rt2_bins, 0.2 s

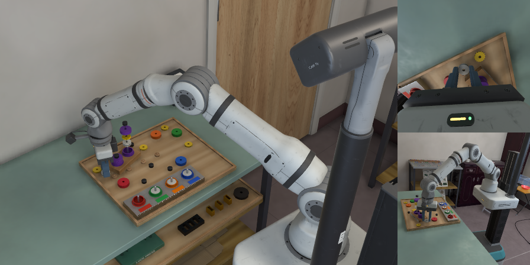R 671 302 47, 0 0 -100, 96 -29 0, 25. Base. Camera -476 750 1161, 64 -45 -63, -57 -82 0

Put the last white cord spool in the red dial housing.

0 106 124 145 128 128 103 205 128 128 128
